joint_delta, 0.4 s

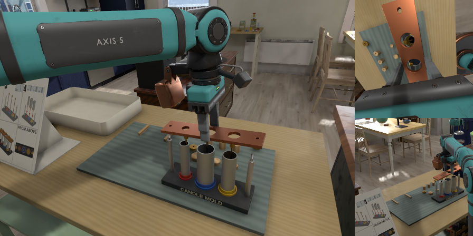R joints 37 4 89 -4 85 -119, 568 -401 208, -1 -9 -100, -99 13 0, 55. Camera 120 -495 489, 82 32 -48, 34 -94 -5

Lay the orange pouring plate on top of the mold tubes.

R497499511495489509490
